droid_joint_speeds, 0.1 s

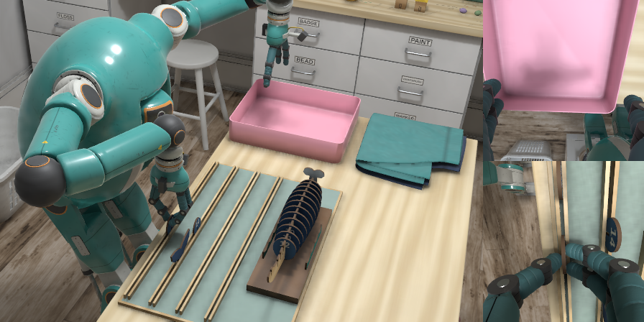R joints 61 93 -37 144 96 -86 68, 303 -270 60, -1 2 -100, 100 1 -1, 2, tips 0 -9 146, 12 10 147, -12 10 147. L joints 77 85 -27 124 -72 110 -28, 373 287 188, 0 0 -100, 0 -100 0, 126, tips 0 75 145, 12 -74 147, -12 -74 147. Torso joints 438. Base. Camera 830 -1384 1062, -25 78 -57, 94 33 4

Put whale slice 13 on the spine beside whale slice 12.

[0.01, 0.00, -0.01, -0.01, 0.00, 0.00, 0.00, 1.00, 0.000, 0.015, -0.016, 0.000, -0.012, -0.013, 0.000, -0.007, -0.013, 0.00, 0.00, 0.00, -0.01, 0.00, 0.00, 0.00, 0.00, 0.000, 0.000, 0.000, 0.000, 0.000, 0.000, 0.000, 0.000, 0.000, 0.000, 0.000, 0.000, 0.00]
